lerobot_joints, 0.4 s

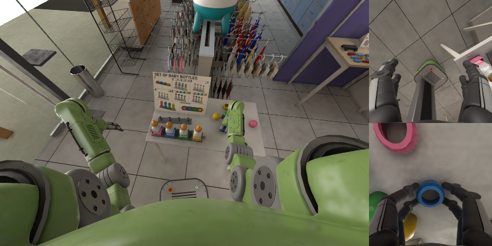R joints 19 8 28 51 147 105 -17, 509 -342 17, 0 0 -100, -82 57 1, 44, tips 19 -30 147, 18 31 147, -18 30 147, -18 -31 147. L joints 31 -25 81 57 121 146 -138, 410 396 216, 0 0 -100, 67 -75 0, 126, tips 18 74 147, 18 -74 147, -18 -74 147, -18 74 147. Torso joints 759. Base. Camera 99 -5 849, 50 -4 -87, -8 -100 0
{"right_j1.pos": 18.7, "right_j2.pos": 7.7, "right_j3.pos": 27.9, "right_j4.pos": 51.2, "right_j5.pos": 146.9, "right_j6.pos": 105.2, "right_j7.pos": -17.5, "right_grip.pos": 35, "right_thumb_x.pos": 18.7, "right_thumb_y.pos": -29.8, "right_thumb_z.pos": 146.8, "right_index_x.pos": 18.4, "right_index_y.pos": 30.7, "right_index_z.pos": 146.9, "right_middle_x.pos": -18.4, "right_middle_y.pos": 30.4, "right_middle_z.pos": 147.2, "right_ring_x.pos": -18.4, "right_ring_y.pos": -30.8, "right_ring_z.pos": 146.6, "left_j1.pos": 31.1, "left_j2.pos": -25.5, "left_j3.pos": 80.6, "left_j4.pos": 57.1, "left_j5.pos": 121.3, "left_j6.pos": 146.2, "left_j7.pos": -138.1, "left_grip.pos": 100, "left_thumb_x.pos": 18.4, "left_thumb_y.pos": 74.0, "left_thumb_z.pos": 146.6, "left_index_x.pos": 18.4, "left_index_y.pos": -74.1, "left_index_z.pos": 146.5, "left_middle_x.pos": -18.4, "left_middle_y.pos": -74.1, "left_middle_z.pos": 146.5, "left_ring_x.pos": -18.4, "left_ring_y.pos": 74.1, "left_ring_z.pos": 146.5, "t1.pos": 758.6, "forward.pos": 0.0, "left.pos": 0.0, "turn_left.pos": 0.0}

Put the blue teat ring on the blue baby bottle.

{"right_j1.pos": 18.6, "right_j2.pos": 5.5, "right_j3.pos": 31.2, "right_j4.pos": 52.8, "right_j5.pos": 145.2, "right_j6.pos": 108.5, "right_j7.pos": -24.6, "right_grip.pos": 22, "right_thumb_x.pos": 18.7, "right_thumb_y.pos": -20.1, "right_thumb_z.pos": 143.9, "right_index_x.pos": 18.4, "right_index_y.pos": 16.1, "right_index_z.pos": 143.0, "right_middle_x.pos": -18.4, "right_middle_y.pos": 15.8, "right_middle_z.pos": 143.3, "right_ring_x.pos": -18.4, "right_ring_y.pos": -17.0, "right_ring_z.pos": 143.2, "left_j1.pos": 31.2, "left_j2.pos": -25.5, "left_j3.pos": 80.6, "left_j4.pos": 57.1, "left_j5.pos": 121.3, "left_j6.pos": 146.2, "left_j7.pos": -138.1, "left_grip.pos": 100, "left_thumb_x.pos": 18.4, "left_thumb_y.pos": 74.0, "left_thumb_z.pos": 146.6, "left_index_x.pos": 18.4, "left_index_y.pos": -74.1, "left_index_z.pos": 146.5, "left_middle_x.pos": -18.4, "left_middle_y.pos": -74.1, "left_middle_z.pos": 146.5, "left_ring_x.pos": -18.4, "left_ring_y.pos": 74.1, "left_ring_z.pos": 146.5, "t1.pos": 758.7, "forward.pos": -0.1, "left.pos": 0.1, "turn_left.pos": 0.0}
